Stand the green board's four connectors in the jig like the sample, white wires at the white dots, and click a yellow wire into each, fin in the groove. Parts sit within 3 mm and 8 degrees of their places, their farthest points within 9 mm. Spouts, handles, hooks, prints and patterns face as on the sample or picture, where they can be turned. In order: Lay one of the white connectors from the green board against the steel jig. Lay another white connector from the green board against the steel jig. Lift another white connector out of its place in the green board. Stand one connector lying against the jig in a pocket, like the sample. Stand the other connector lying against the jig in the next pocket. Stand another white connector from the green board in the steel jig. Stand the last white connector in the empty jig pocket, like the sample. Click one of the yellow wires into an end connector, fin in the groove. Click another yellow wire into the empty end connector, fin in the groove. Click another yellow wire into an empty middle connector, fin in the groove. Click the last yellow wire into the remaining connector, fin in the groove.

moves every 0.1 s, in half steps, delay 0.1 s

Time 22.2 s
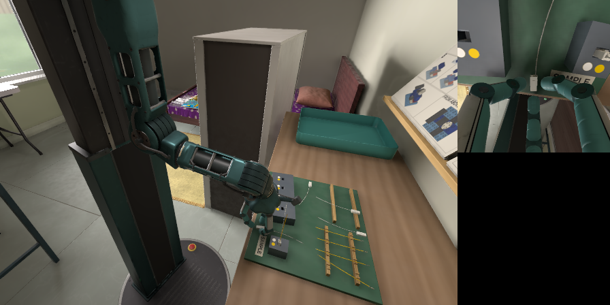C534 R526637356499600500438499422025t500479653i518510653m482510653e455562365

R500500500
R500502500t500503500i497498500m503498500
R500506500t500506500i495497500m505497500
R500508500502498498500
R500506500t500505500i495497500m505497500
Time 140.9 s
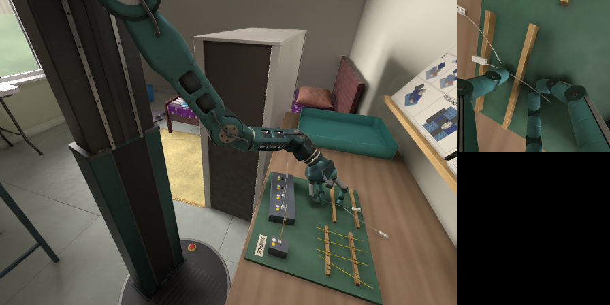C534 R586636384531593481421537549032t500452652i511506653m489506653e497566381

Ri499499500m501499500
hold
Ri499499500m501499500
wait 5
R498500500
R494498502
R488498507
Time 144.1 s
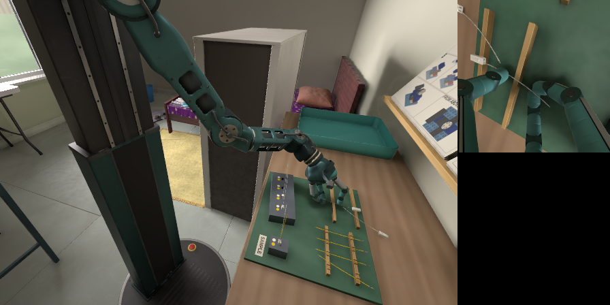C534 R586637384530594482420535549025t500452652i506503652m494504652e497566380

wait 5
Ri502501500m498501500
hold
Ri502501500m498501500
Ri502501500m498501500
Ri503502500m497502500
hold
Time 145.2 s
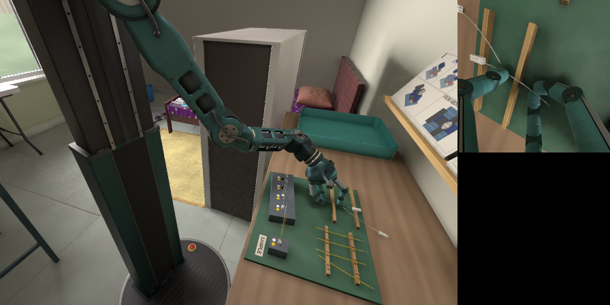C534 R586637384530594482420535549027t500452652i507504651m493504652e497566380

Ri503502501m497502501
Ri503502501m497502501
hold
hold
R502498500
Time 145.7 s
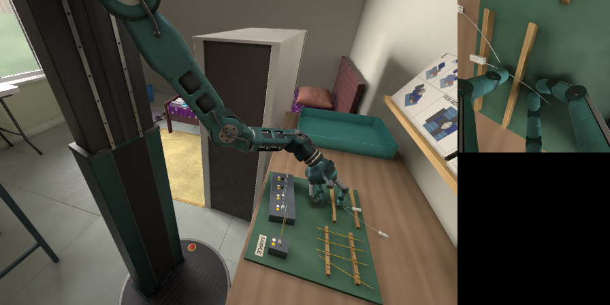C534 R586637384530594482420535549034t500452652i512507652m488507652e497566380

R502496498
hold
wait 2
Ri498499500m502499500
hold
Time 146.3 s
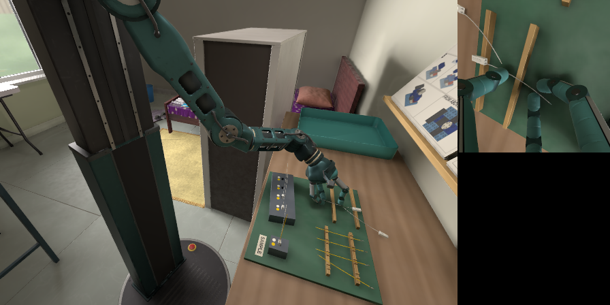C534 R587636384530594482420535549034t500452652i512507652m488507652e497566380

Ri498499500m502499500
Ri498499500m502499500
Ri498499500m502499500
Ri498499500m502499500
Ri498499500m502499500
Ri498499500m502499500
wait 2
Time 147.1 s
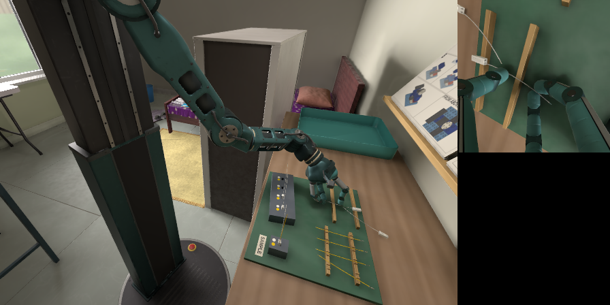C534 R587636384530594482420535549029t500452652i508505653m492505653e497566380

Ri498499499m502499499
Ri497498499m503498499
R492498506m504498499
R481496511i497498499
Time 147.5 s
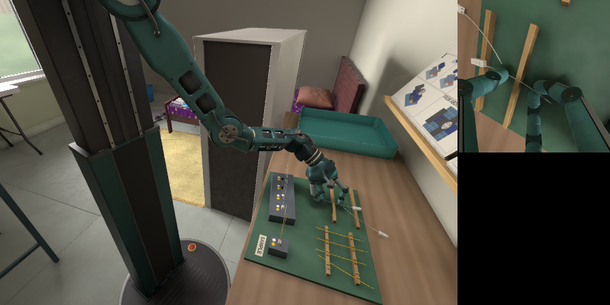C534 R587636384530594482420535549027t500452652i508504653m492504653e497566380

R471494518i497498498m503498498
R469492520m502499498
R481494513m501500499
R492498504
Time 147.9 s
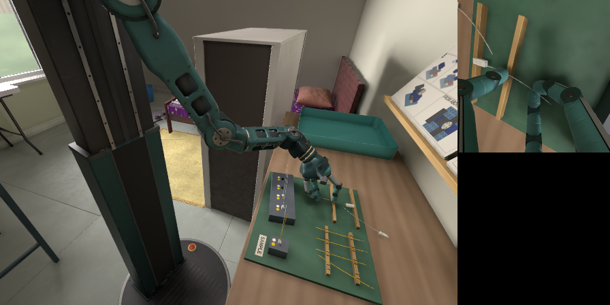C534 R581635387530593482420535549026t500452652i507504652m493504653e492568380

Ri501501501m499500501
hold
hold
Rm501500499
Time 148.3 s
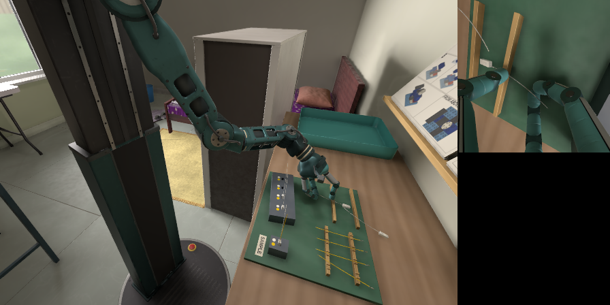C534 R580635388530594482420535549027t500452652i507504653m492505653e491569380

hold
R500498500
R500492500
R502484502
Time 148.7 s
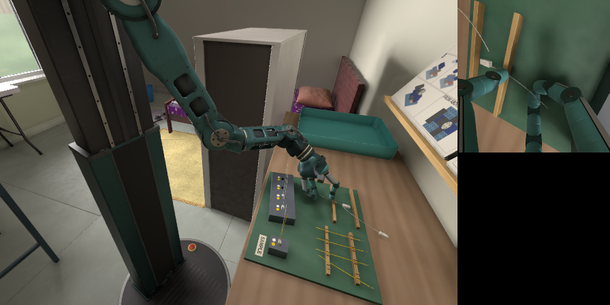C534 R580634388530594482420535549027t500452652i507504653m492504653e491569380

R506474500
R510466499500500498500
R516460497
R522458497498500498500
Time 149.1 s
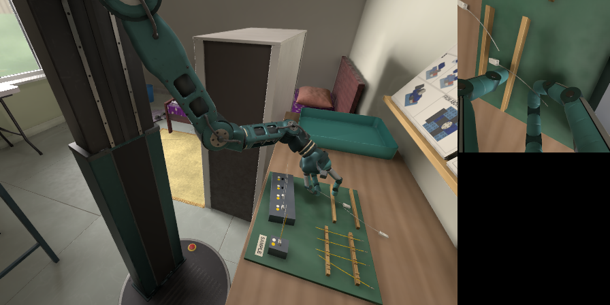C534 R582629388531593482421536549027t500452652i507504653m493504652e491569380

R528456496
R532458496
R534464494
R534468494498500498500
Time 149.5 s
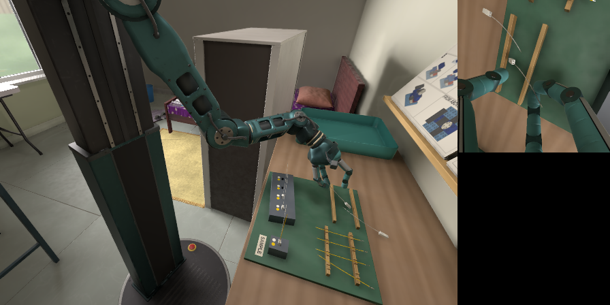C534 R587620387532593481421537549027t500452652i507504653m493504652e495567381

R530476494
R526482496500500498500
R522486497
R516490497
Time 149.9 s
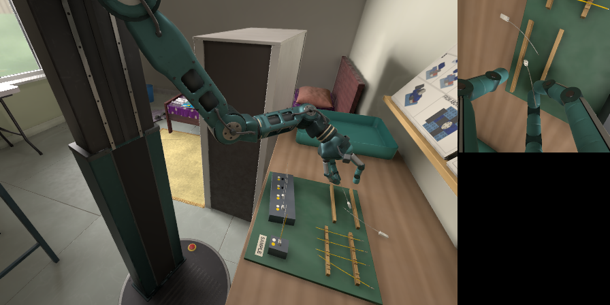C534 R594614386533592480421538548027t500452652i507504653m493504652e500564381

hold
hold
hold
hold
Rt500504500
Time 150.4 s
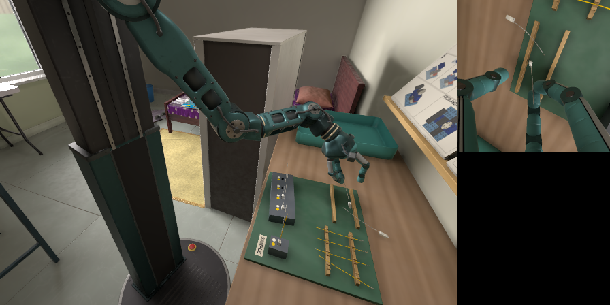C534 R596613385533592480421538549027t500452652i507504653m493504652e502563382

Rt500518501
Rt500515502
Rt500516502
Rt500518499
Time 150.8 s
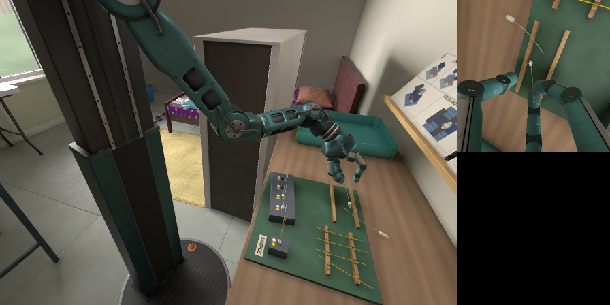C534 R596613385533592480421538548017t500466654i507504653m493504652e502563382

Rt500516498
hold
hold
hold
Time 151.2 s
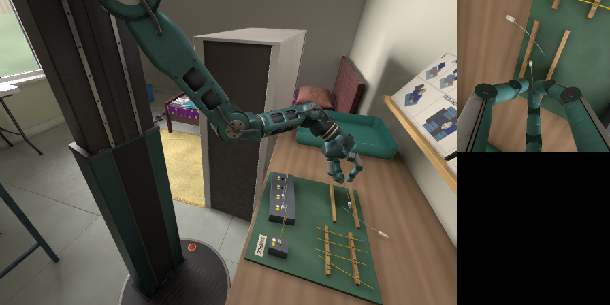C534 R596613385533592480421538548006t500483653i507504653m493504652e502563382

Rt500503500i497498500m502499500
Rt500505500m504498500
Rt500505500
Rt500505500i498499499
hold
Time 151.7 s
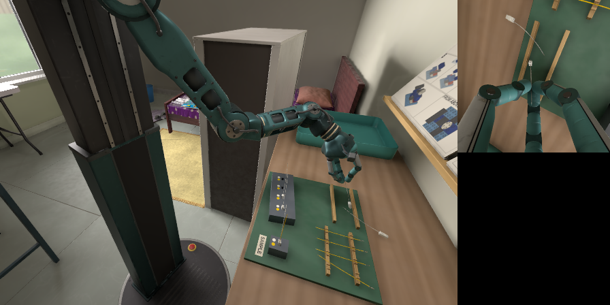C534 R596613385533592480421538548000t500487653i505503653m495503653e502563382

Rt500503498i494497497m504497497
Rt500506496i490494494m509495494
Rt500507495i489494493m511494493
hold
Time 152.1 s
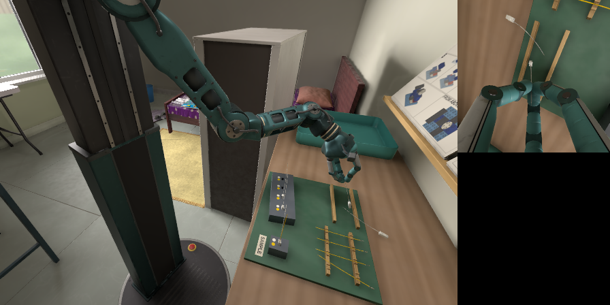C534 R596613385533592480421538548000t500489652i504502653m496502652e502563382

Rt500507497
R500496500m509495494
R492478504
R479460509
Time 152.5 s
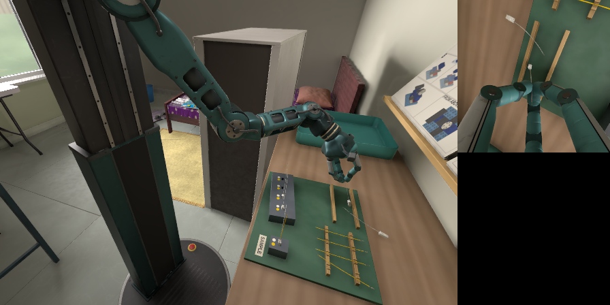C534 R596613385533592480421538548000t500489652i504502652m496502652e502563382

R451462517499502510500
R423470525499502522500
R408476530500502526500
R402480530500502528500
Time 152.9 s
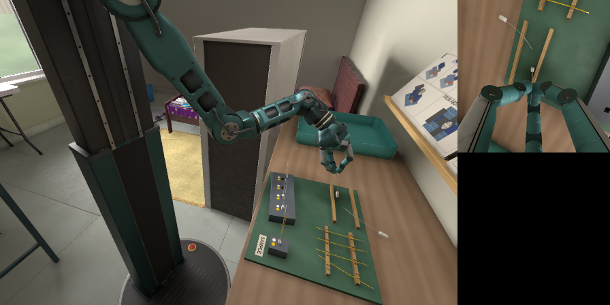C534 R586605389526594480419533549000t500489652i504502652m496502652e497565382

R402482530500504530500
R402484530502504530500
R409486527502502528500
R419490523499502524500
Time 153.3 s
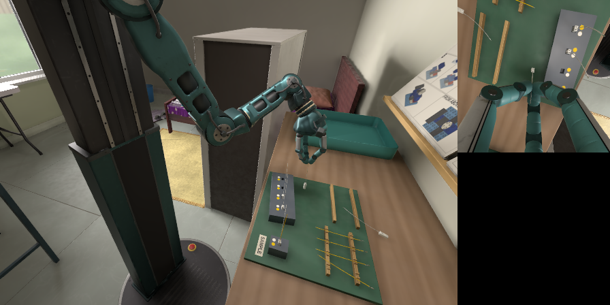C534 R564601396506598480415516551000t500489652i504502652m496502652e491568384

R445500517499502516500
R473512512501502510500
R490512505
hold
